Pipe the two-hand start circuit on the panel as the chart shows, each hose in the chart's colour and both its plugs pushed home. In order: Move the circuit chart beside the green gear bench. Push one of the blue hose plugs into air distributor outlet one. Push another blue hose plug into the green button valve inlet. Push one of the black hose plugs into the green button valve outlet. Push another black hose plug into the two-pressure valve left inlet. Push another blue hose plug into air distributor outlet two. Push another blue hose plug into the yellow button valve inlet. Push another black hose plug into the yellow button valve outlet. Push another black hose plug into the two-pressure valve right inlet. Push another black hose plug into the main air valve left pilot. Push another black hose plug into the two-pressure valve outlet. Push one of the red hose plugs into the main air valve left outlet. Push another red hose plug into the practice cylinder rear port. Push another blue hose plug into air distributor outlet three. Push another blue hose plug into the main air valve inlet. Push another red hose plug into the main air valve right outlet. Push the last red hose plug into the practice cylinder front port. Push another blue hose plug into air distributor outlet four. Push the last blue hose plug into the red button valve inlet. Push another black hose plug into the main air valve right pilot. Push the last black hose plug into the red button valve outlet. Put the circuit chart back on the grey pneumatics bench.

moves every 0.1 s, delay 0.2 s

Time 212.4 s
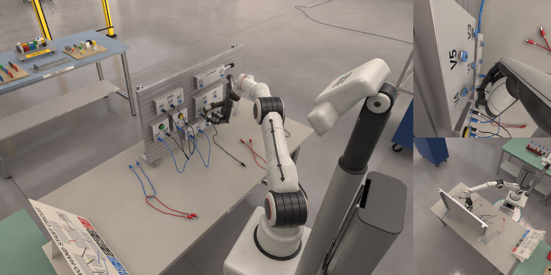C539 R499730577407531478527594520000t525552654i526578657m509564589r486561579l469560572e560653479

Rt502514493i502486493
Rt503516491i503485491
R498499500t503518490i503483490
Rt504519490i503482490
Rt503519490i499481489
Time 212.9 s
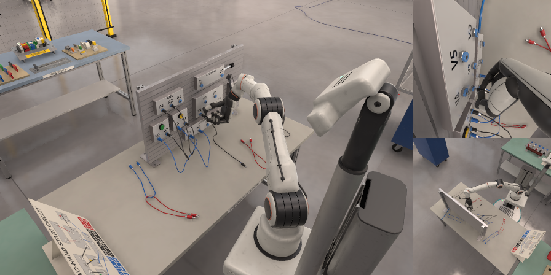C539 R499730577407531478527594520000t525552654i529579657m509564589r486561579l469560572e560654479

R498497499i498481488
R499499500i504482489
R497499502t504517491i503484490
R495498504t505519490i503482489
R494499504
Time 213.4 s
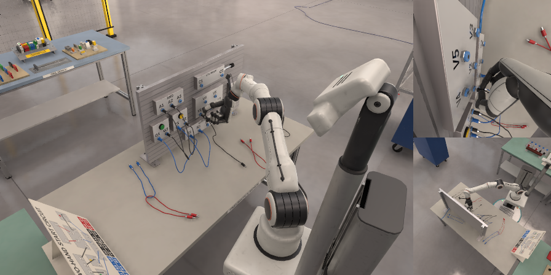C539 R498730578407531478527594520000t524553654i527578658m509564589r486561579l469560572e560655480

R493499505
R493499504
hold
Rt505518491i504481489
hold
